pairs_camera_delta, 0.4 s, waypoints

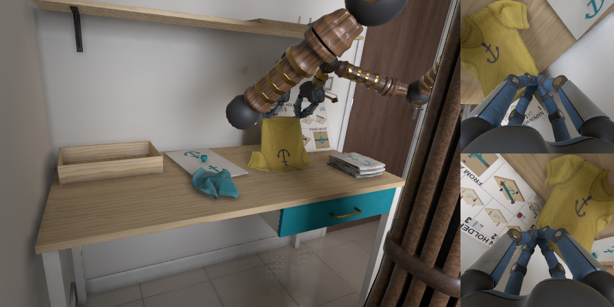R 352 -200 1446, -26 67 69, -91 7 -42, 0, tips 0 -9 179, 11 -1 179, -1 11 179, -9 1 179. L 172 -188 1364, -26 67 70, -91 7 -41, 1, tips 0 10 180, 9 0 177, 2 -11 178, -12 -1 180. Base. Camera 498, 7 -95 -32

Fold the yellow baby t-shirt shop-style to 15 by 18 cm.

R: position x=+3 y=-49 z=-3 rotation rx=+7.6 ry=-0.2 rz=+3.4 grip=-1 thumb thumb_x=+0 thumb_y=+27 thumb_z=-19 index index_x=-39 index_y=+1 index_z=-31 middle middle_x=+1 middle_y=-38 middle_z=-29 ring ring_x=+39 ring_y=-1 ring_z=-32 | L: position x=+3 y=-48 z=-4 rotation rx=+7.6 ry=-0.6 rz=+3.5 grip=-1 thumb thumb_x=+0 thumb_y=-29 thumb_z=-20 index index_x=-35 index_y=+0 index_z=-28 middle middle_x=-2 middle_y=+37 middle_z=-29 ring ring_x=+42 ring_y=+1 ring_z=-33 | base forward=+0 left=+0 turn_left=-0.1
